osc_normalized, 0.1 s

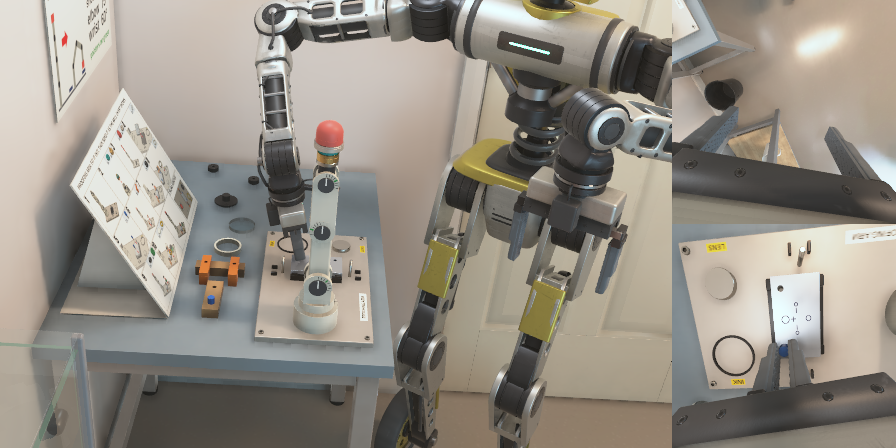R 324 -307 48, -14 16 -98, 74 67 0, 12. L 528 235 353, 0 0 -100, 0 100 0, 110. Base. Camera 1469 452 936, -74 -44 -51, -55 83 8

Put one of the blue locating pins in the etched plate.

[0.000, 0.000, -0.002, 0.000, 0.000, 0.000, 0.51, 0.000, 0.000, 0.000, 0.000, 0.000, 0.000, -1.00, 0.000, 0.000, 0.000]
